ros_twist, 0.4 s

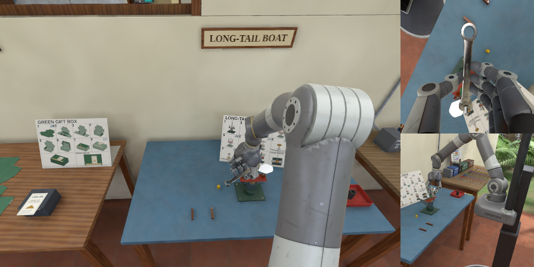R 596 -64 231, 6 4 -100, 84 53 7, 12, tips 0 -20 176, 30 15 177, 0 15 177, -30 15 178. Base. Camera 25 153 928, 78 -2 -63, -3 -100 0

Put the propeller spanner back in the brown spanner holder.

twist: {linear: {x: 0.021, y: 0.012, z: 0.000}, angular: {x: 0.00, y: 0.01, z: -0.22}}
gripper: {position: 0.000}
thumb: {thumb_x: 0.000, thumb_y: 0.000, thumb_z: 0.000}
index: {index_x: 0.000, index_y: 0.000, index_z: 0.000}
middle: {middle_x: 0.000, middle_y: 0.000, middle_z: 0.000}
ring: {ring_x: 0.000, ring_y: 0.000, ring_z: 0.000}
cmd_vel: {linear: {x: 0.000, y: 0.000}, angular: {z: 0.000}}
